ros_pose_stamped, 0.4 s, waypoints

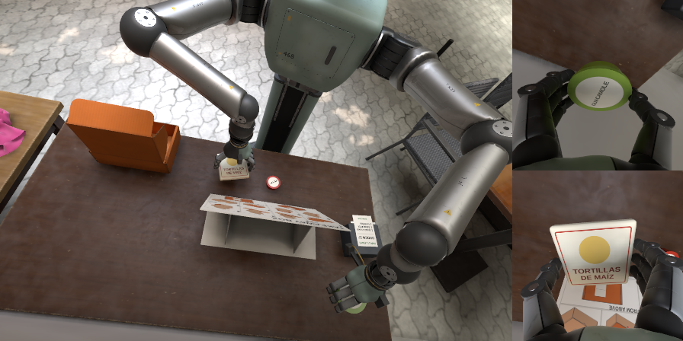R 399 -95 98, 2 -1 -100, -54 84 -2, 106, tips 0 -65 145, 23 58 147, 0 58 147, -23 58 147. L 682 367 202, 20 12 -97, -58 81 -2, 82, tips 0 53 145, 23 -42 146, 0 -46 146, -23 -42 147. Base. Camera 825 26 883, -49 -4 -87, -37 92 16
right_pose: {position: {x: 0.3992, y: -0.0953, z: 0.0980}, orientation: {x: -0.279, y: 0.960, z: -0.010, w: 0.007}}
right_gripper: {position: 0.1059}
right_thumb: {thumb_x: 0.0000, thumb_y: -0.0651, thumb_z: 0.1454}
right_index: {index_x: 0.0230, index_y: 0.0585, index_z: 0.1467}
right_middle: {middle_x: 0.0000, middle_y: 0.0585, middle_z: 0.1468}
right_ring: {ring_x: -0.0230, ring_y: 0.0583, ring_z: 0.1468}
left_pose: {position: {x: 0.6818, y: 0.3672, z: 0.2023}, orientation: {x: -0.305, y: 0.945, z: 0.028, w: 0.116}}
left_gripper: {position: 0.0816}
left_thumb: {thumb_x: 0.0000, thumb_y: 0.0534, thumb_z: 0.1446}
left_index: {index_x: 0.0230, index_y: -0.0416, index_z: 0.1464}
left_middle: {middle_x: 0.0000, middle_y: -0.0460, middle_z: 0.1464}
left_ring: {ring_x: -0.0230, ring_y: -0.0422, ring_z: 0.1467}
base: {forward: 0.0000, left: 0.0000, turn_left: 0.000}

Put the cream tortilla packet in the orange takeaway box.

right_pose: {position: {x: 0.4039, y: -0.1072, z: 0.1767}, orientation: {x: -0.473, y: 0.881, z: -0.023, w: 0.019}}
right_gripper: {position: 0.0910}
right_thumb: {thumb_x: 0.0000, thumb_y: -0.0552, thumb_z: 0.1470}
right_index: {index_x: 0.0230, index_y: 0.0529, index_z: 0.1470}
right_middle: {middle_x: 0.0000, middle_y: 0.0529, middle_z: 0.1470}
right_ring: {ring_x: -0.0230, ring_y: 0.0525, ring_z: 0.1477}
left_pose: {position: {x: 0.6486, y: 0.3112, z: 0.2779}, orientation: {x: -0.262, y: 0.957, z: 0.028, w: 0.121}}
left_gripper: {position: 0.0671}
left_thumb: {thumb_x: 0.0000, thumb_y: 0.0414, thumb_z: 0.1448}
left_index: {index_x: 0.0230, index_y: -0.0368, index_z: 0.1455}
left_middle: {middle_x: 0.0000, middle_y: -0.0349, middle_z: 0.1456}
left_ring: {ring_x: -0.0230, ring_y: -0.0377, ring_z: 0.1466}
base: {forward: 0.0001, left: 0.0003, turn_left: 0.000}
